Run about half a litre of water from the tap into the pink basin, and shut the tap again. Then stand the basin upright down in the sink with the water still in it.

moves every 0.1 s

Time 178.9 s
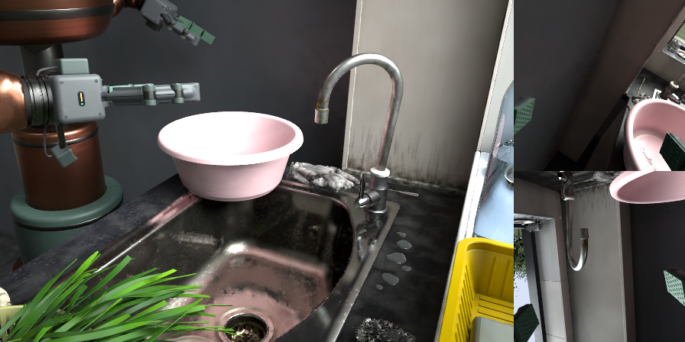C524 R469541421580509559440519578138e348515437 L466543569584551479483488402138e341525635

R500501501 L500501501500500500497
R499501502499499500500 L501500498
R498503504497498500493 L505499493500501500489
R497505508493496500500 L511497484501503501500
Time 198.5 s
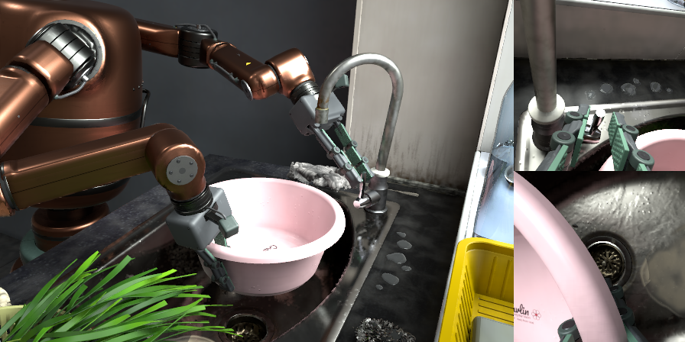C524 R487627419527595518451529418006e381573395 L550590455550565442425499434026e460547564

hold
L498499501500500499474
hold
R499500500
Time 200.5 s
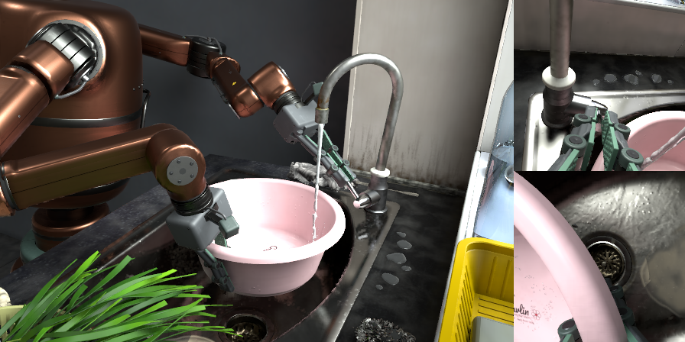C524 R487627419526595518451529418006e381573395 L544595462555557439425501433009e464557581

hold
L496501501500500501500
hold
hold
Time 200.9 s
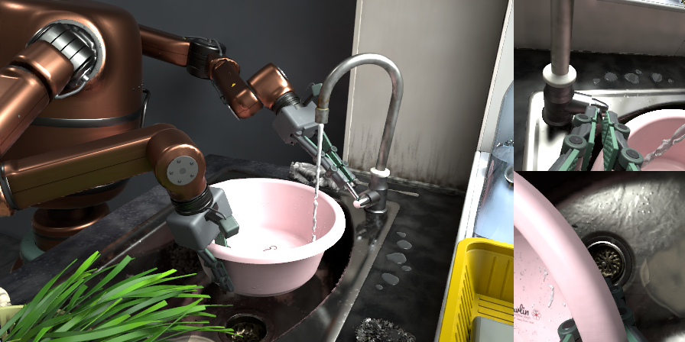C524 R487627419526595517451529417006e381573395 L544595462555557439426501433009e464558581

hold
hold
hold
hold
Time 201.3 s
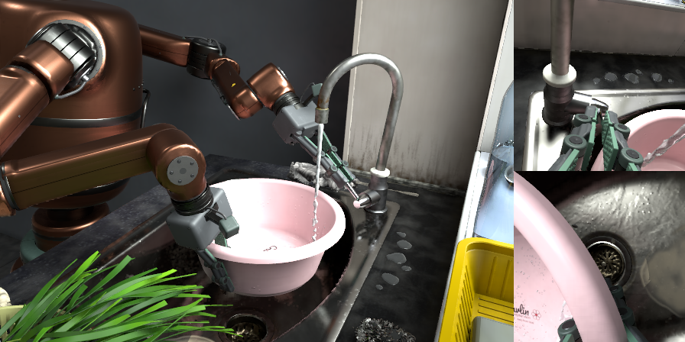C524 R487627419526595517451529417006e381573395 L544595462555557439426501433009e464558581

hold
hold
hold
hold
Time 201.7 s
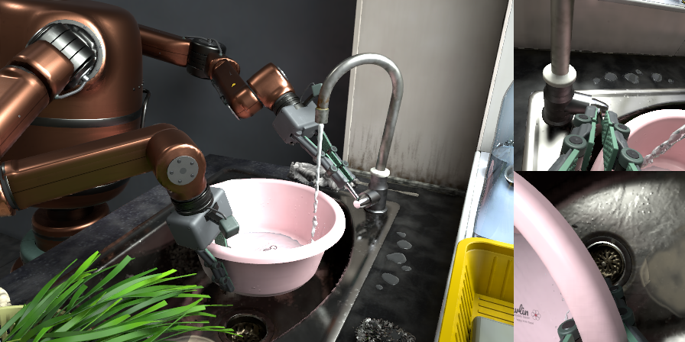C524 R487627419526595517451529417006e381573395 L544595462555557439426501433009e464558581

hold
R498499501502500499500
hold
hold
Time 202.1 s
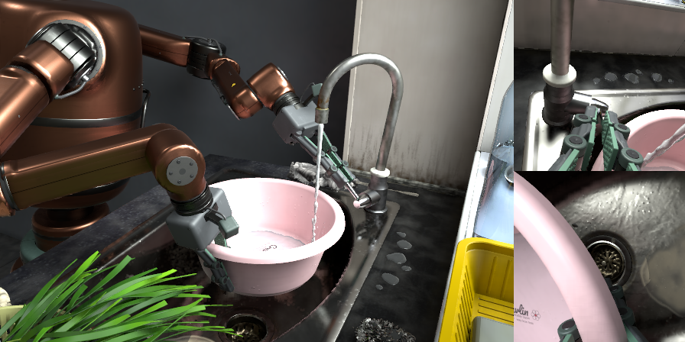C524 R487627419526595518451529418006e381573395 L544595462555557439426501433009e464558581

hold
hold
hold
hold
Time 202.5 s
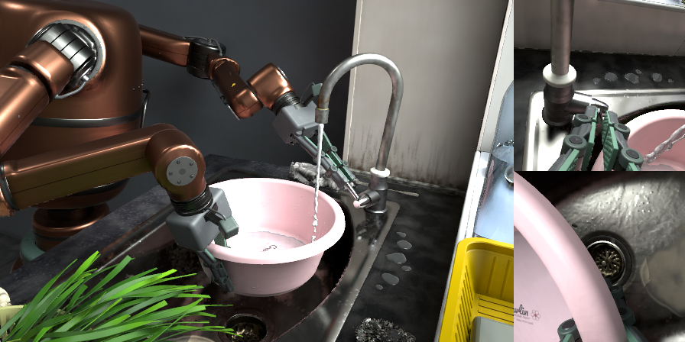C524 R487627419526595518451529418006e381573395 L544595462555557439426501433009e464558581

hold
hold
hold
hold
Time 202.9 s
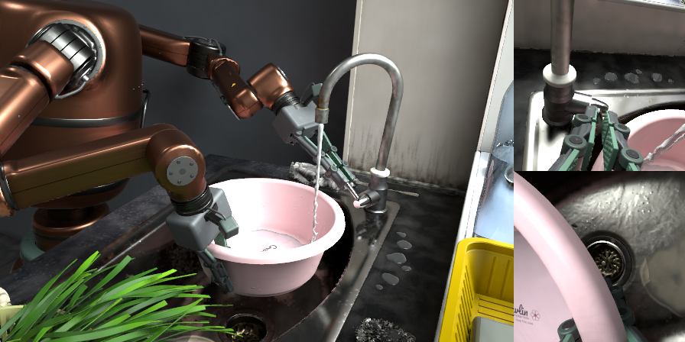C524 R487627419526595518451529418006e381573395 L544595462555557439426501433009e464558581

hold
hold
hold
hold
